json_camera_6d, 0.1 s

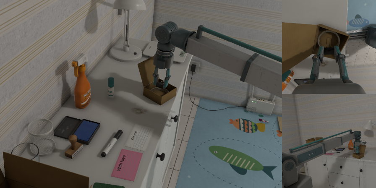R 84 -50 1367, -7 81 58, 92 27 -27, 31. Camera 1619, 6 -81 -58
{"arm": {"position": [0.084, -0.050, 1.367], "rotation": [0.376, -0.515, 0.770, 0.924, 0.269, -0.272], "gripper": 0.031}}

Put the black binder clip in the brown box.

{"arm": {"position": [0.083, -0.035, 1.379], "rotation": [0.374, -0.517, 0.770, 0.925, 0.268, -0.270], "gripper": 0.023}}
